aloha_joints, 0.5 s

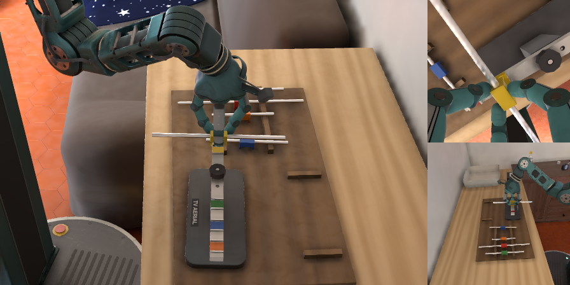R joints 18 10 113 30 -96 132, 456 -74 148, 2 -5 -100, -78 -62 1, 22, tips 0 -19 152, 18 10 152, -16 9 151. Torso joints 813. Camera 596 -924 916, -13 72 -68, 98 20 2
[0.320, 0.172, 1.970, 0.530, -1.667, 2.312, 0.15, 0.000, -0.019, 0.152, 0.018, 0.010, 0.152, -0.016, 0.009, 0.151, 0.813]

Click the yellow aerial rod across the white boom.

[0.328, 0.167, 1.960, 0.531, -1.657, 2.298, 0.05, 0.001, -0.012, 0.149, 0.006, 0.000, 0.145, -0.010, 0.009, 0.149, 0.813]
